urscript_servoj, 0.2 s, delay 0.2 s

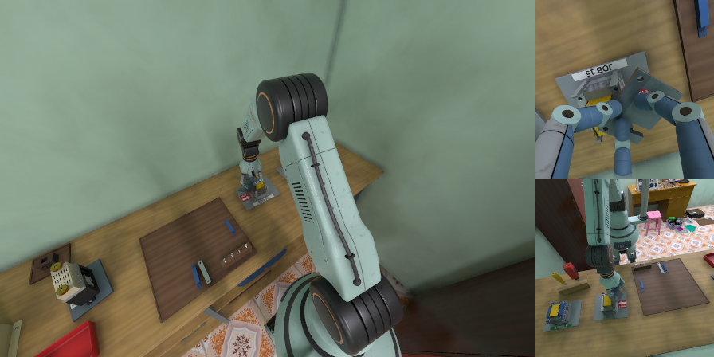R joints 11 37 94 3 44 -52, 527 -94 145, 0 2 -100, 77 64 2, 20, tips 0 -13 144, 21 8 146, -18 7 147. Torso joints 316. Base. Camera 34 164 768, 55 -39 -73, -58 -82 0
servoj([0.1864, 0.6502, 1.6464, 0.0537, 0.7724, -0.9133])
rq_move(219)
set_thumb([0.000, -0.013, 0.144])
set_index([0.021, 0.008, 0.146])
set_middle([-0.018, 0.007, 0.147])
set_torso([0.316])
set_base([0.000, 0.000, 0.0000])

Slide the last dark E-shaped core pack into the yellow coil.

servoj([0.3833, 0.7751, 1.4197, 0.0597, 0.8836, -1.6874])
rq_move(246)
set_thumb([0.000, 0.001, 0.136])
set_index([-0.005, -0.002, 0.132])
set_middle([0.009, -0.006, 0.130])
